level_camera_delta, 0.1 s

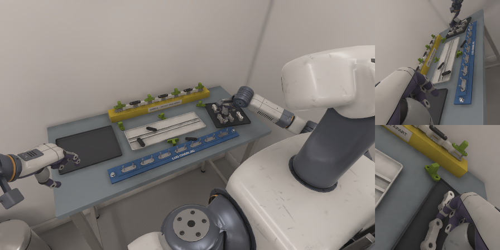R 233 689 843, 0 100 -1, -34 0 94, 39, tips 15 9 125, 15 83 125, 7 44 74, -10 41 66, -21 39 60. L -294 511 340, 13 97 22, -49 26 -83, 34, tips 15 -13 124, 15 -80 125, 7 -43 74, -10 -40 66, -22 -39 60. Base. Camera 712, 5 67 74, 100 -8 0

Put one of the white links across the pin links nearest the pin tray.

R500500500500500500495t500503500i500495500m500500500r500500500l500500500 L500500500500500500501t499501500i500500500m500500500r500500500l500500500 B500500500
